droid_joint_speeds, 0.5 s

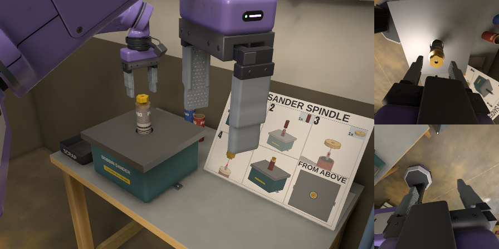R joints 170 62 41 88 51 159 129, 405 -425 476, 0 0 -100, 0 -100 0, 94. L joints 101 46 96 103 -35 -126 -154, 482 166 282, 0 -1 -100, 98 22 0, 62. Torso joints 699. Base. Camera 254 -694 624, 35 82 -46, 92 -39 1

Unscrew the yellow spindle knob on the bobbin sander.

[0.00, 0.00, 0.00, 0.00, 0.00, 0.00, 0.00, 0.00, -0.13, 0.01, 0.03, 0.04, -0.15, 0.07, -0.18, 0.77, 0.000, 0.000, 0.000, 0.000]
